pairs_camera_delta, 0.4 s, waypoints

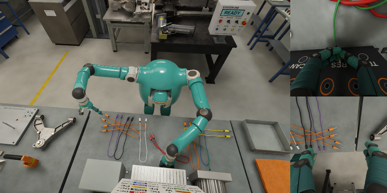R -393 120 1021, 0 59 81, -100 -6 4, 126, tips 0 -75 146, 12 74 147, -12 74 147. L 145 503 990, -8 76 64, 97 21 -13, 0, tips 0 11 145, 12 -2 142, -12 -11 146. Base. Camera 1972, 0 -60 -80

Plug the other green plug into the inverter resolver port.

R: position x=-1 y=+1 z=+0 thumb thumb_x=+0 thumb_y=+0 thumb_z=+0 index index_x=+0 index_y=+0 index_z=+0 middle middle_x=+0 middle_y=+0 middle_z=+0 | L: position x=+0 y=-3 z=+0 rotation rx=+3.9 ry=-2.2 rz=-3.4 grip=+9 thumb thumb_x=+0 thumb_y=+5 thumb_z=-1 index index_x=+0 index_y=-5 index_z=+0 middle middle_x=+0 middle_y=-5 middle_z=+0 | base forward=+0 left=+0 turn_left=+0.0
